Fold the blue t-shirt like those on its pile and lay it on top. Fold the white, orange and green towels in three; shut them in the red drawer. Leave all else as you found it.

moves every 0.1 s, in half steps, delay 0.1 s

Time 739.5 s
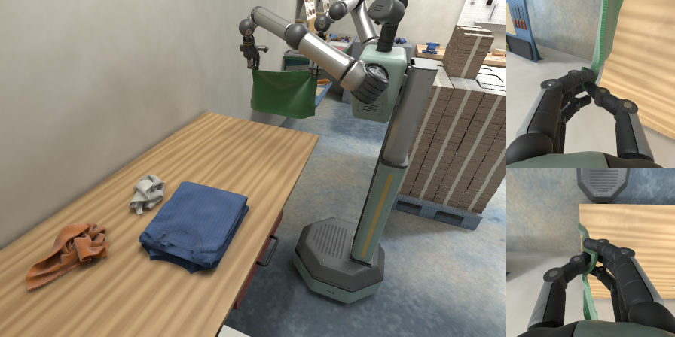C533 R585603629500600499469499405000t500493645i523499644m500510648r477497644e636521681 L504603655515589544473546416000t500503642i523496644m500486647r477496644e549550566

hold
hold
hold
hold
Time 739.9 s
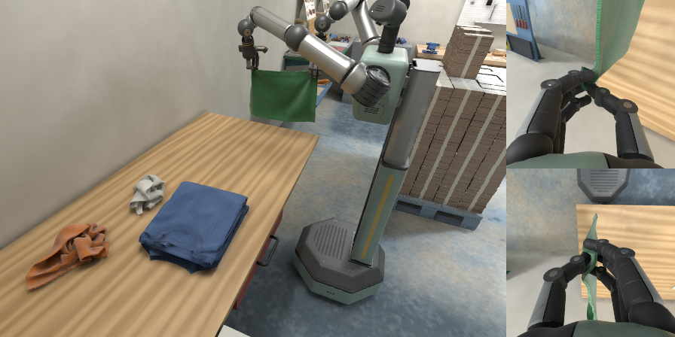C533 R584602624500600500469501405000t500493645i523499644m500510648r477497644e636521681 L503603651515588545473548416000t500503642i523496644m500486647r477496644e549551566

hold
hold
hold
hold
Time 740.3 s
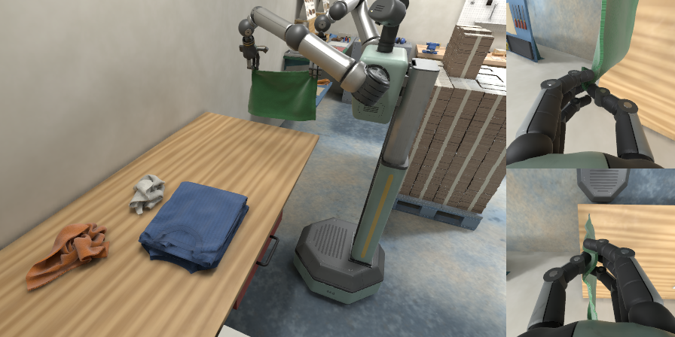C533 R584603626500600500469500405000t500493645i523499644m500510648r477497644e636521681 L504603652515588545473547416000t500503642i523496644m500486647r477496644e549551566

R502508501e497510500 L506508499e502512507
R502522501e497524500 L506522499e502526507
R503536500e496538502 L504538498e502540504
R502546497e493544502 L502546494e497546500
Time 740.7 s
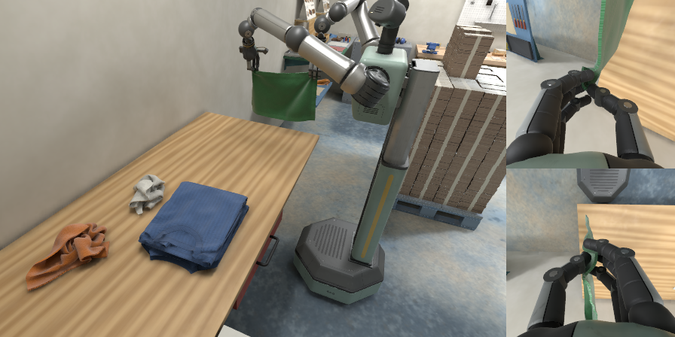C533 R584605626500600500469500405000t500493645i523499644m500510648r477497644e636523681 L504605652515588545473547416000t500503642i523496644m500486647r477496644e549553566

R501546496e493544502 L502546494e497546500
R501540496e496542499 L502540494e500544503
R504532495e500540497 L505532494e505542507
R502516497e504526495 L505516497e508528509
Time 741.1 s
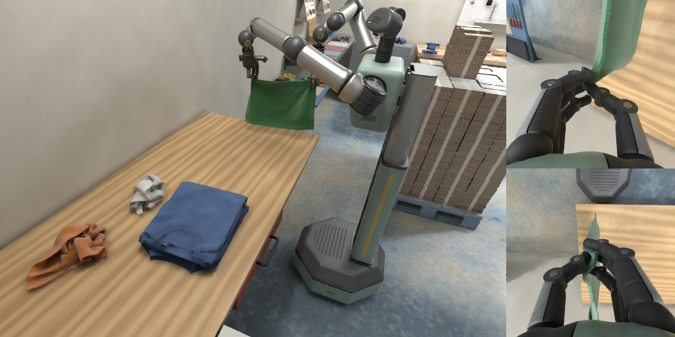C533 R584614626500600500469500405000t500493645i523499644m500510648r477497644e635533682 L504615652515588545473547416000t500503642i523496644m500486647r477496644e549563566

L505502497
R502498497
hold
hold
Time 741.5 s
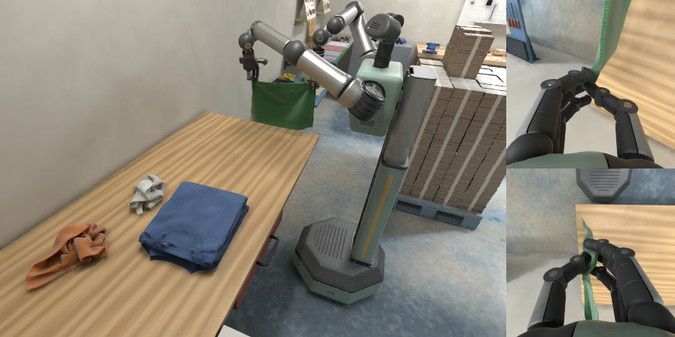C533 R584617626500600500469500405000t500493645i523499644m500510648r477497644e636536681 L504617652515588545473547416000t500503642i523496644m500486647r477496644e550565566

hold
R488516490 L489516491
R477532481500502500500 L478532485500502500500
R473538473 L476540476
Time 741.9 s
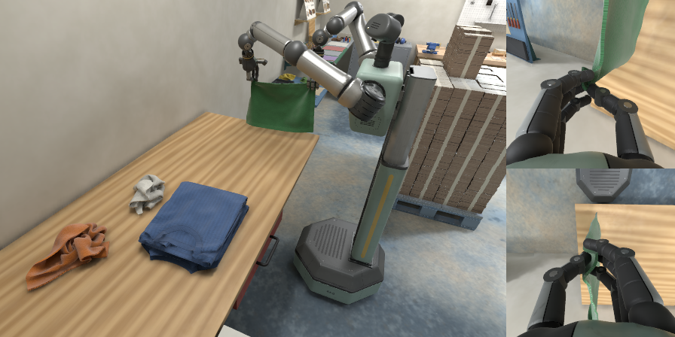C533 R583619625500600500469500405000t500493645i523499644m500510648r477497644e634536681 L503619652515588545473547416000t500503642i523496644m500486647r477496644e549566566

R479536468 L481538469
R486534463 L486534463
R490534461500500503500 L491532460
R491532460 L492532458
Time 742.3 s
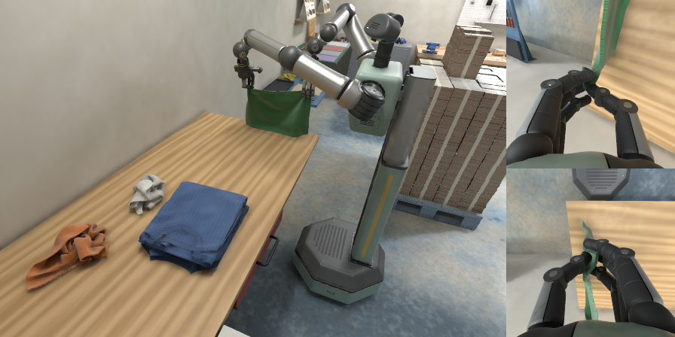C533 R578627619501600500468500405000t500493645i523499644m500510648r477497644e624538677 L498628646515588545472547416000t500503642i523496644m500486647r477496644e544570561

R491532460 L492532458
R490532461e458508472 L491534460
R489534463e460508470 L493534461
R489536463 L493536461500502500500
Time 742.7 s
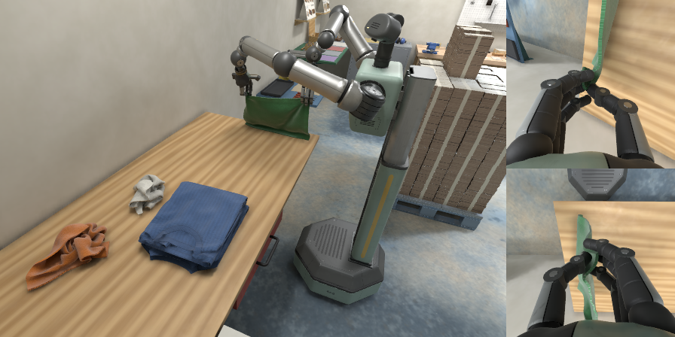C533 R575635611500600500468500405000t500493645i523499644m500510648r477497644e615540672 L495635638515588545472547416000t500503642i523496644m500486647r477496644e537574550

R492536465 L492534463
R492536465 L492536465
R492536465 L492536465
R492536465 L492536465
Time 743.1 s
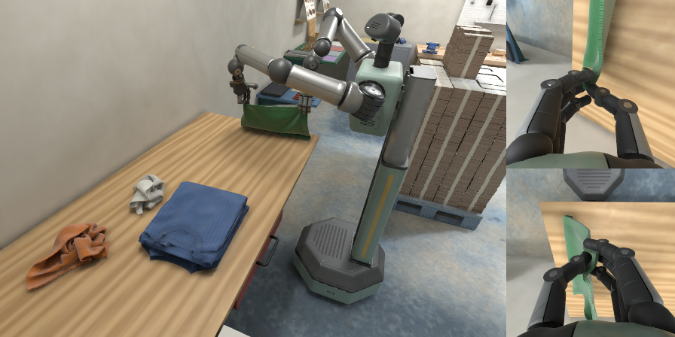C533 R573644603500600500468500405000t500493645i523499644m500510648r477497644e606543665 L493644630515588544471547416000t500503642i523496644m500486647r477496644e533578541

R491538467 L493538464
R491538467 L492536465
R492536465e469518465 L492536465
R492536465 L492536465
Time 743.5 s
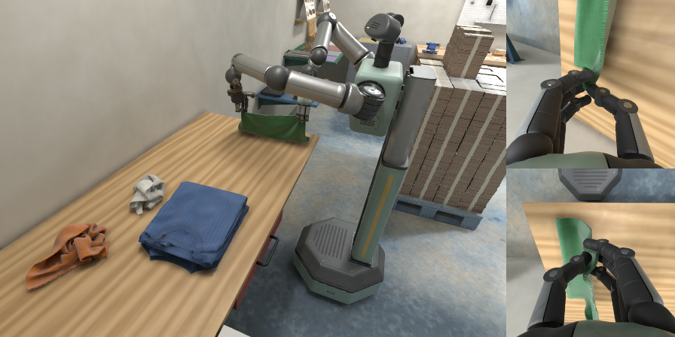C533 R570652596500600500468500405000t500493645i523499644m500510648r477497644e597548658 L490652622515588544471547416000t500503642i523496644m500486647r477496644e530583534

R491536467 L492536465
R491534467 L492534465
R492534465499500502500 L493536467
R492536465496500502500 L492538465
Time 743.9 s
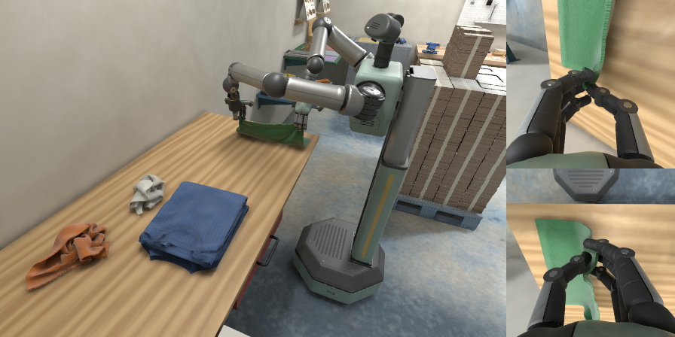C533 R568660588500600500468500405000t500493645i523499644m500510648r477497644e590553650 L487661614515588544471547416000t500503642i523496644m500486647r477496644e528588527

R491536467 L492536465
R491536467 L492534465
R492536465496500502500 L492534465
R492534465 L492534465
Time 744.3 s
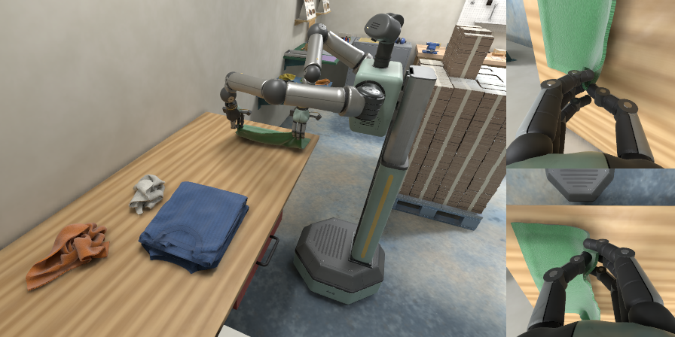C533 R565669580500600498468498405000t500493645i523499644m500510648r477497644e585559643 L485669607515588544471547416000t500503642i523496644m500486647r477496644e527592522

R489534466e482524468 L492534465
R490532464496500502500e485524465 L490532464
R490530461 L490530461
R490528461496500502500 L488528460
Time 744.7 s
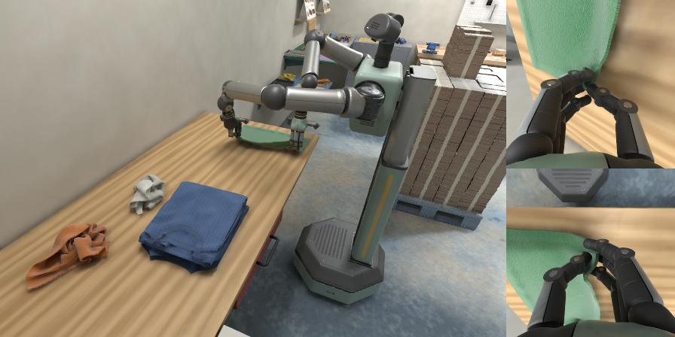C533 R562677572499600496468496405000t500493645i523499644m500510648r477497644e581565636 L482677599515588544471547416000t500503642i523496644m500486647r477496644e527596518

R488526460496500502500 L488524460
R488524460495500503500 L490522458
R490520461 L490520458
R494512475 L494512475
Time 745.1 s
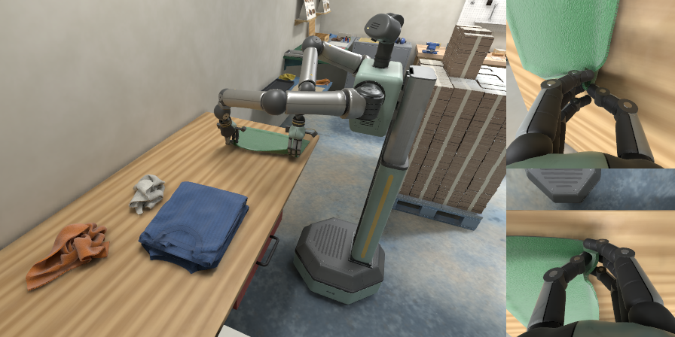C533 R559683563498600493468493406000t500493645i523499644m500510648r477497644e578571629 L479683589515588544471547416000t500503642i523496644m500486647r477496644e527599513

hold
R503498502497500500500
hold
hold
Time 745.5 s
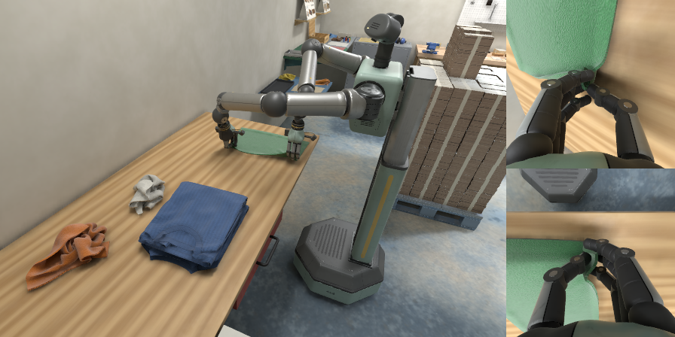C533 R558685559497600492468492406000t500493645i523499644m500510648r477497644e577573627 L478685586515588544471547416000t500503642i523496644m500486647r477496644e527600512

hold
hold
L503496502
R502498504 L502496507
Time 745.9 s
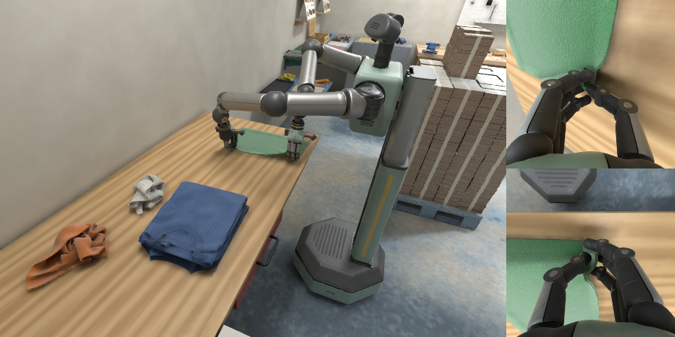C533 R558685559497600492468491406000t500493645i523499644m500510648r477497644e577573627 L478685586515588544471547416000t500503642i523496644m500486647r477496644e527600512

hold
R503498502
hold
hold
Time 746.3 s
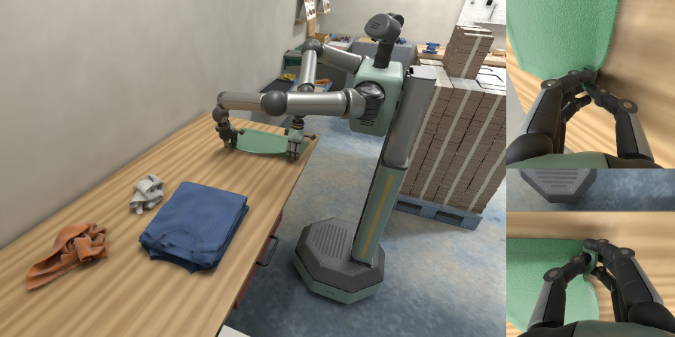C533 R558685560497600491468491406000t500493645i523499644m500510648r477497644e577573628 L478685587515588544471547416000t500503642i523496644m500486647r477496644e527599513

R501498498t500512494i500499500m500487495 L502496497
R501496496t500509496i500502501m500489496r500502501 L502496497499500502500t500499499i500498501m500508497r500498501
R501496496t500500499i500507502m500496498r500509502 L501496496496500502500t500507502i500494502m500504498r500494502
R501496496t500499500r500509503 L501494496t500509503i500493503m500503499r500493503
